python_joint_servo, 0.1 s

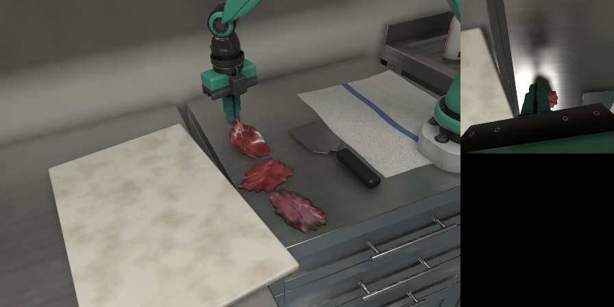R joints -13 34 99 47 46, 470 110 59, 0 0 -100, -55 -84 0, 4. Camera 129 760 507, 39 -70 -60, -90 -42 -9
arm.servo_j([-0.230, 0.585, 1.726, 0.828, 0.810])
arm.gripper.move(0.004)

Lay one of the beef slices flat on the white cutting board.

arm.servo_j([-0.261, 0.510, 1.742, 0.888, 0.702])
arm.gripper.move(0.007)
